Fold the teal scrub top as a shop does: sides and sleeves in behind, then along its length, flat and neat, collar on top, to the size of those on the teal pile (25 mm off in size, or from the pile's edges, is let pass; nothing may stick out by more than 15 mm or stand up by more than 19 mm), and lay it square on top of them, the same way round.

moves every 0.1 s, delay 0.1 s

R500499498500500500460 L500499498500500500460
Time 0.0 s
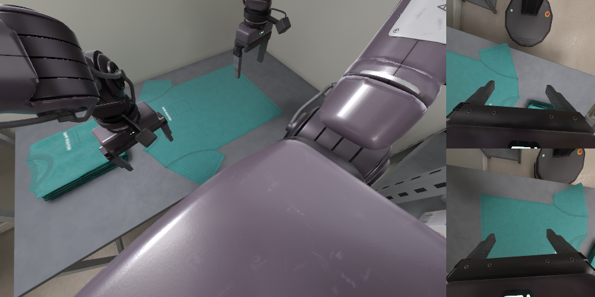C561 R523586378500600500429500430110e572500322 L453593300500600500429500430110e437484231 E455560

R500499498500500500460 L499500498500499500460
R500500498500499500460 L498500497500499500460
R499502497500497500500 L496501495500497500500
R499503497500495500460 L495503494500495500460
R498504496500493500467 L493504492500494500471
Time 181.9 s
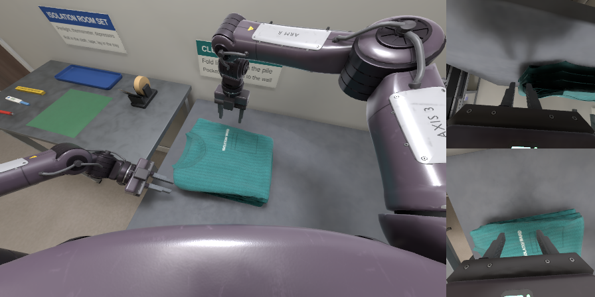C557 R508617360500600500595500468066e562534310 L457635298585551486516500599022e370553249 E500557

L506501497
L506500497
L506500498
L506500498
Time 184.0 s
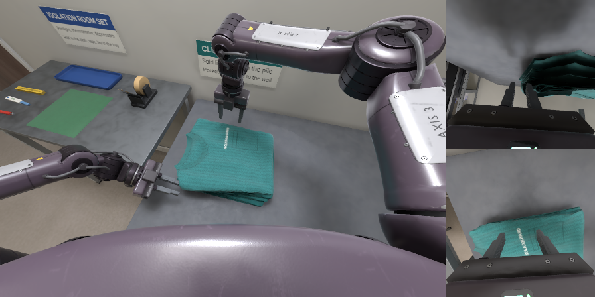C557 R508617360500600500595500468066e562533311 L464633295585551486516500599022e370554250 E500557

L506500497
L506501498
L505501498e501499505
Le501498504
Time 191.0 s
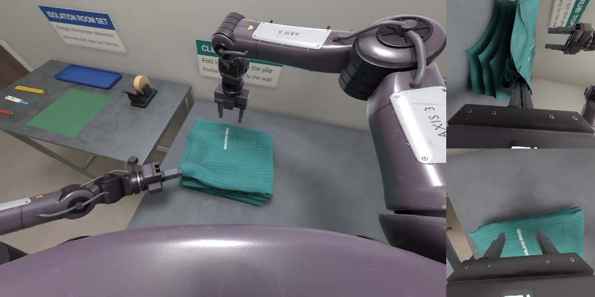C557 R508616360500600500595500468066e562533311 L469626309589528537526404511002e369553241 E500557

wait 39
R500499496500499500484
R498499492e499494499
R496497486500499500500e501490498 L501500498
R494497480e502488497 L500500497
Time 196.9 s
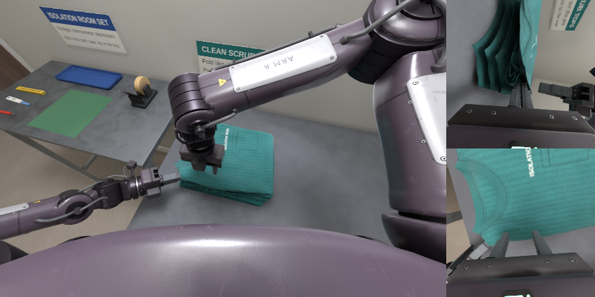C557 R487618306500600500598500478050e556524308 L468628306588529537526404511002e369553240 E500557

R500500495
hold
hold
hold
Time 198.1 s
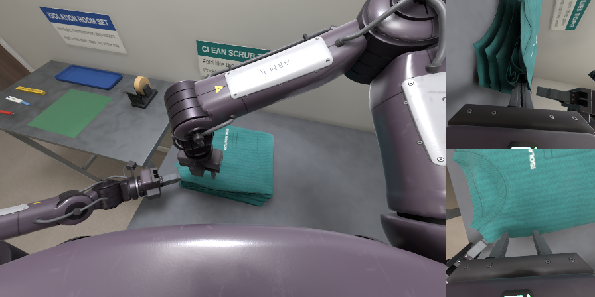C557 R486619303500600500598500478050e555524308 L468628306588529537526404511002e369553240 E500557

R500505498
R500505498
R499505498
R499505498
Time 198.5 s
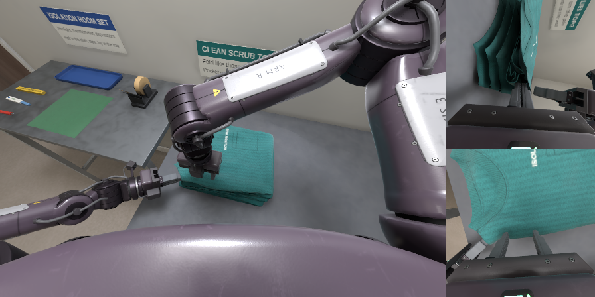C557 R485622303500600500598500478050e554525308 L468628306588529537526404511002e369553240 E500557

R500504498
R500504498
R500505498
R500505498
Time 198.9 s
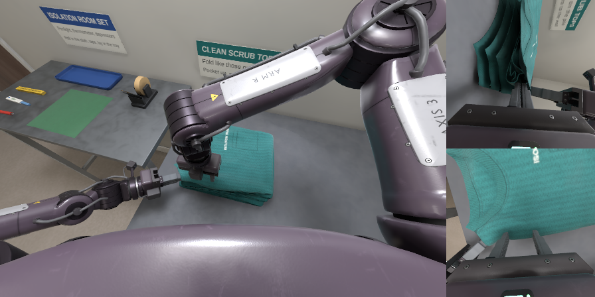C557 R484624302500600500598500478050e553526309 L468628306588529537526404511002e369553240 E500557

R500505498
R500505498
R500505499
R501505499
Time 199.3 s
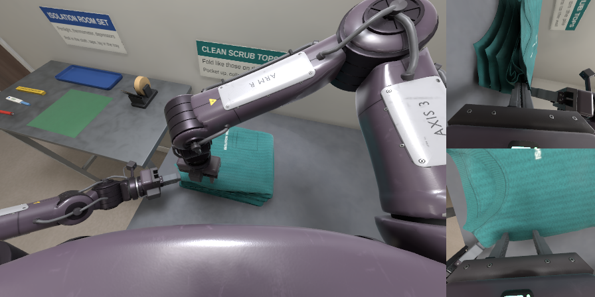C557 R484626302500600500598500478050e552528309 L468628306588529537526404511002e369553240 E500557

R501505499
R501505499
R501505499
R501505499
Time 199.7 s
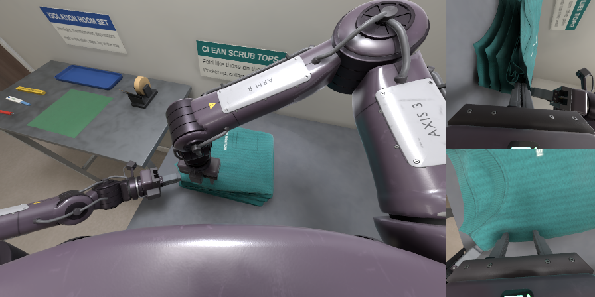C557 R484629302500600500598500478050e551529310 L468628306588529537526404511002e369553240 E500557

R501505499
R501505499
R501505499
R501505499
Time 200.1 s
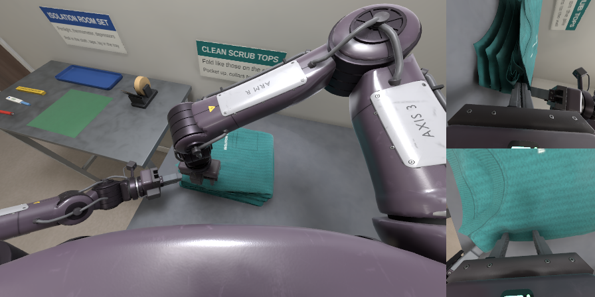C557 R484631302500600500598500478050e551531310 L468628306588529537527404511002e369553240 E500557

R501505499
R502505499
R502506499
R502507499
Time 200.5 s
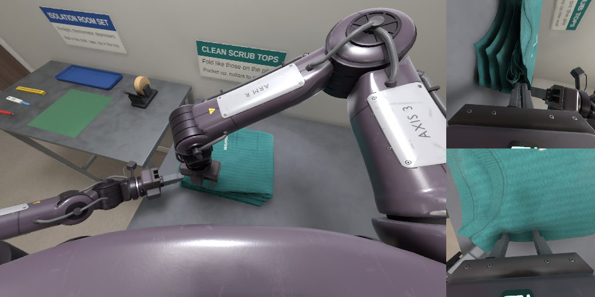C557 R484633302500600500598500478050e550532310 L468629306588529537527404511002e369553240 E500557

R502507499
R501499499500500500500 L501499499500500500500
hold
hold
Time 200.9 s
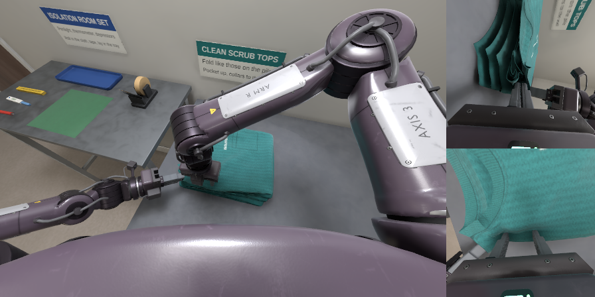C557 R484633302499600501598501479050e551532311 L468629306588529537527404511002e369553240 E500557

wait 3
L500499499500500500510
hold
L501499500
hold
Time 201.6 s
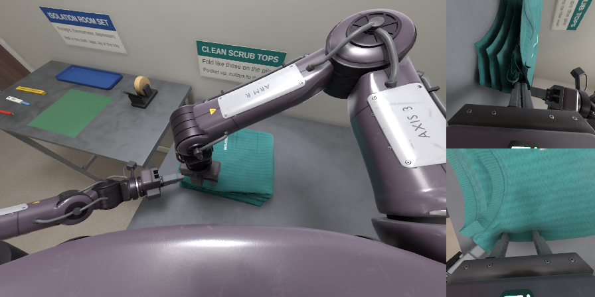C557 R484633302499600501598501479050e551532311 L468629306588530537527405512002e369553240 E500557

hold
hold
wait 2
L500500499
L498499499
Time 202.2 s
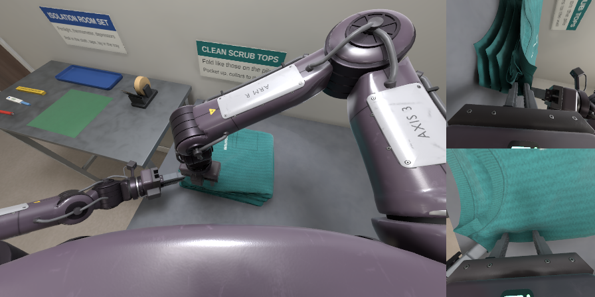C557 R484633302499600500598501479050e551532310 L468628306588529537527404511012e369553240 E500557

L496498499
L494498499
L492497500
L488496499
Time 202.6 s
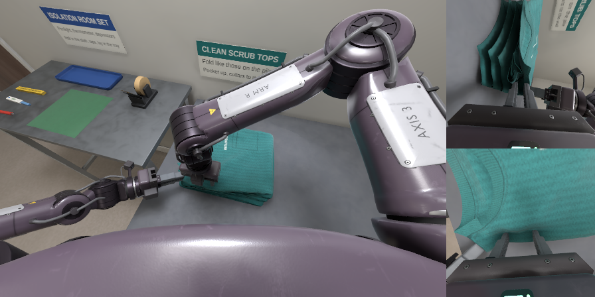C557 R484633302499600500598501479050e551532311 L466628306588529537527404512012e369552238 E500557

L485496498
L484495498
L485494498
L487494498
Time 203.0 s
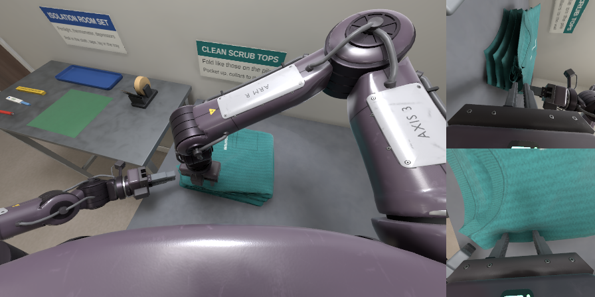C557 R484633302499600500598501479050e551532311 L460627306588529537527404512012e369550232 E500557

L490495498
L495497499
hold
hold
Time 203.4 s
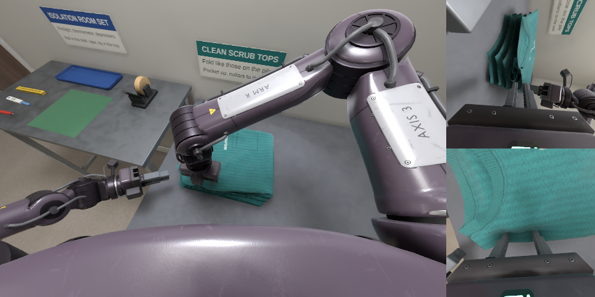C557 R484633302499600500598501479050e551532311 L455625305588529537527404512012e370548228 E500557

R502500500500503500490
R502499499500507500490 L501499499
R501497499500509500490
R500496499500509500490
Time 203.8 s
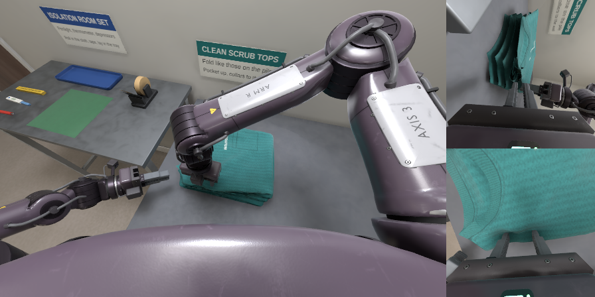C557 R484633302500600500596501472041e551532311 L455625305588529537527404512012e370548228 E500557

R501495499500510500490
R501494499500511500490
R501492499500512500490
R500492499500513500490
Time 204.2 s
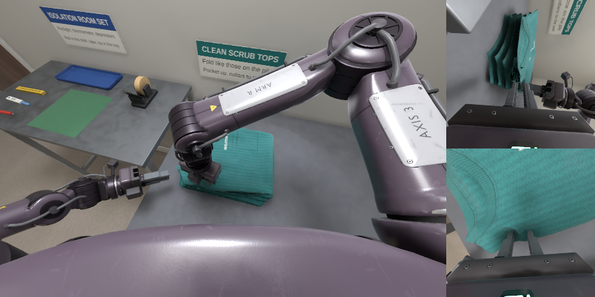C557 R484631302500600500590500457022e552533311 L455625305588529537527404512012e370548228 E500557

R500492499500513500500e498492498
R500491499500513500500e497486496
R499491500500514500500e497490497 Le499499504
R498491501500515500500e498497499
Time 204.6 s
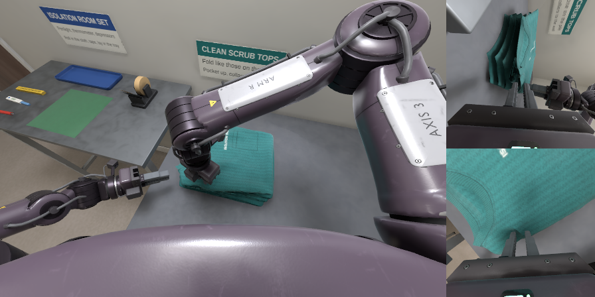C557 R484627302500600500580500440018e552529310 L455625305588529537527404512012e370548228 E500557

R495491502499515500500e496500500
R493492502500515500500e493499499
R492494503500515500500e492496498
R492495503500515500500e490492496
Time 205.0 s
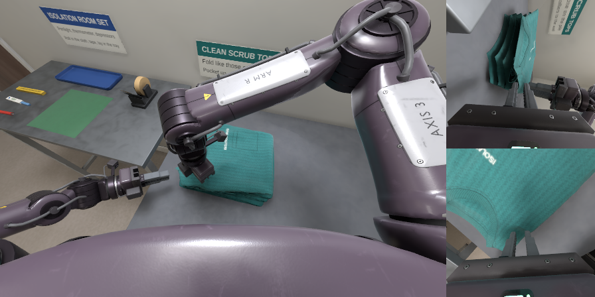C557 R481624303500600500563500423018e550528309 L455625305588529537527404512012e370548229 E500557

R491497503500515500500e489495497
R491498503500515500500e490501499
R490499504500515500500
R490499504500515500500
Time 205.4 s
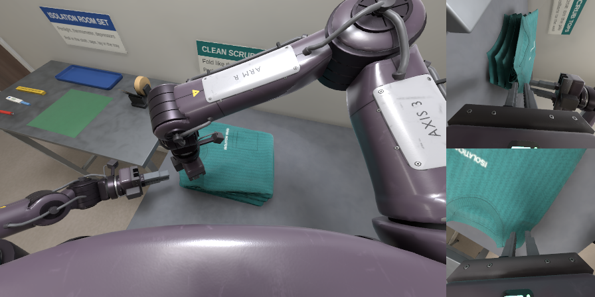C557 R477622305500600500544500410018e546526308 L455625305588529537527404512012e370548229 E500557

R490499503500515501500
R491499503500514501500
R493499503500513500500e490497497
R494499502500513500500e489492495
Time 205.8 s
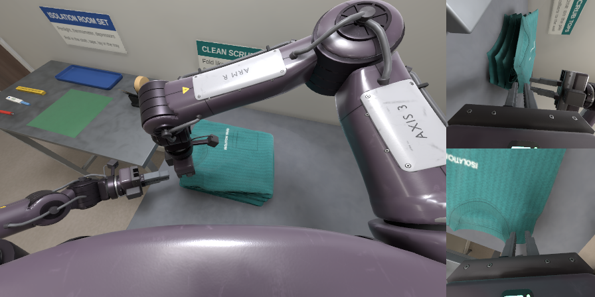C557 R472622307499600499523499403018e543529309 L455625305588529537527404512012e370548229 E500557

R495500501501513500500e491497497
R496502501500512500500e493502499
R497503501500510500500e495507501
R498504501500509500500
